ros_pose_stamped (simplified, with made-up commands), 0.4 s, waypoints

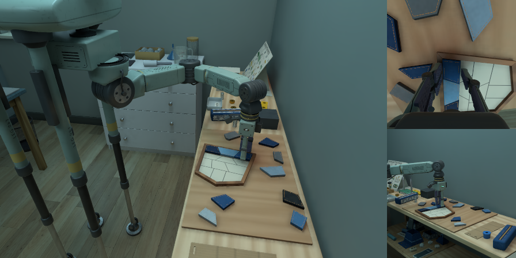R 697 52 44, 1 0 -100, -14 -99 0, 43. Base. Camera 655 -728 608, -17 83 -53, 98 20 0
pose: {position: {x: 0.6974, y: 0.0519, z: 0.0436}, orientation: {x: -0.998, y: 0.068, z: -0.003, w: 0.001}}
gripper: {position: 0.0430}
base: {forward: 0.0000, left: 0.0000, turn_left: 0.000}

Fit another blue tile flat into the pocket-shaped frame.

pose: {position: {x: 0.6974, y: 0.0519, z: 0.0466}, orientation: {x: -0.998, y: 0.068, z: -0.003, w: 0.001}}
gripper: {position: 0.0542}
base: {forward: -0.0002, left: 0.0002, turn_left: 0.000}
